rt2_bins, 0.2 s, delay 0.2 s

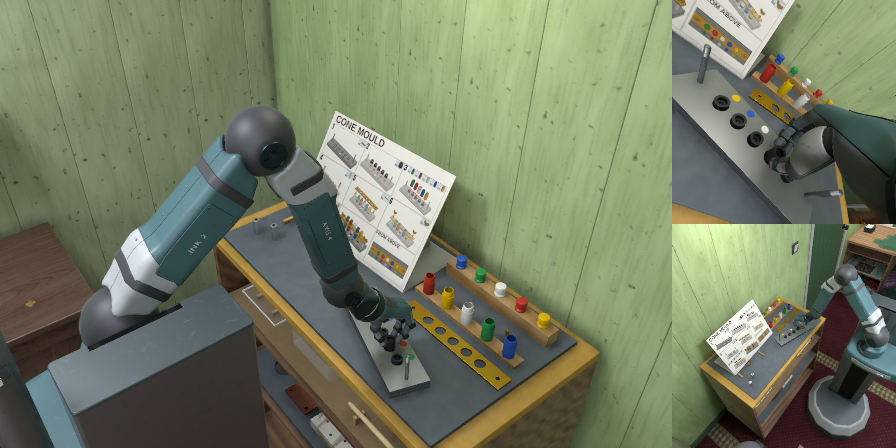R 1 -486 922, 1 -1 -100, -17 -99 1, 15, tips 14 32 124, 23 63 125, 6 62 124. Base. Camera -685 149 1918, 64 -47 -60, -60 -80 -1

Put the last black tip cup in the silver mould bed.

0 128 128 124 128 128 128 255 128 128 128 128 128 128 128 128 128 128 128 128
